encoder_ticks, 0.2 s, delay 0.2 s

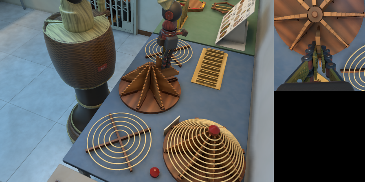R joints -23 13 37 100 -1 30 136, 483 194 151, 0 -1 -100, -93 36 0, 5. Torso joints 289. Base. Camera 987 -455 825, -50 46 -73, 68 74 0
1781,2199,2468,3189,2037,2387,3591,5,289,0,0,2048

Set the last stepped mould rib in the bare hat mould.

1790,2199,2473,3193,2039,2376,3579,0,289,0,0,2048
